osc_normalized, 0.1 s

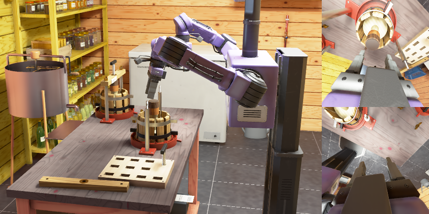R 330 -301 300, 0 0 -100, 57 -82 0, 62. L 455 -76 229, 23 5 -97, -24 97 0, 62. Base. Camera 230 1738 712, 9 -95 -28, -100 -10 0

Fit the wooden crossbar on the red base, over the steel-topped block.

[0.000, 0.000, 0.000, 0.000, 0.000, 0.000, -0.31, 0.092, 0.139, -0.057, -0.011, 0.017, -0.026, -0.33, 0.000, 0.000, 0.000]
